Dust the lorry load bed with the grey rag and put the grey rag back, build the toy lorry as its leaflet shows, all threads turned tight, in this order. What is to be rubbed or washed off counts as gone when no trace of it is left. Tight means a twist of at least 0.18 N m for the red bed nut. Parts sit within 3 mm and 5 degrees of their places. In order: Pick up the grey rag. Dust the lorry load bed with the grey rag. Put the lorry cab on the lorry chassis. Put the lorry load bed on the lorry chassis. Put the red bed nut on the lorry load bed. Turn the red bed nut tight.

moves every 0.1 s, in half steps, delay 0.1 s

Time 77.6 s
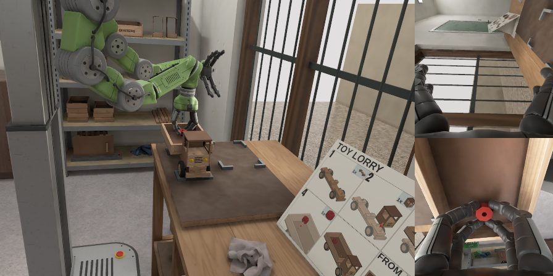C521 R480610556494600503402494482015t518485647i518516647m482508647r482493647e436562495 L514561611557499418500600499126t518597630i518403632m482402631r482598632e426561606

R502500497500616500500t500510496i500484493m500486492r500513493
R500500496500618500500t500514494i500479490m500482488r500518489
R499498497500618500500i500481492m500483490
R499498497500618500500t500513495m500483491r500517491
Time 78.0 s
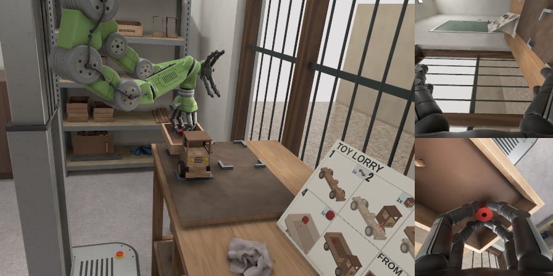C521 R480611556498600506421494561006t519488645i518511645m482506646r482495645e434561493 L514561611557500418500600499126t518597630i518403632m482402631r482598632e426561606

R499498497500618500500i500485493m500482491
R498496496500618500500r500517491
R499498494500616500500i500484493r500518491e497490501
R499498494499618502500
